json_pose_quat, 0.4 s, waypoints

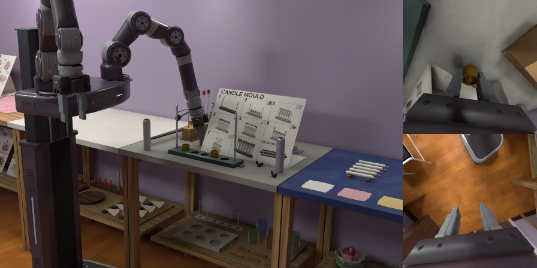R 300 -388 315, 0 0 -100, 42 91 0, 47. L 327 483 28, 24 8 -97, -35 94 0, 34. Base. Camera 1227 -1514 649, -40 88 -26, 91 42 1
{"right": {"position": [0.300, -0.388, 0.315], "rotation": [0.003, -0.215, -0.977, -0.001], "gripper": 0.047}, "left": {"position": [0.327, 0.483, 0.028], "rotation": [0.126, -0.175, 0.976, 0.021], "gripper": 0.034}, "base": [0.000, 0.000, 0.000]}

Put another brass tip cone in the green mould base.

{"right": {"rotation": [0.002, -0.210, -0.978, -0.002]}, "left": {"position": [0.325, 0.483, 0.040], "rotation": [0.125, -0.172, 0.977, 0.018], "gripper": 0.024}, "base": [0.000, 0.000, -0.001]}
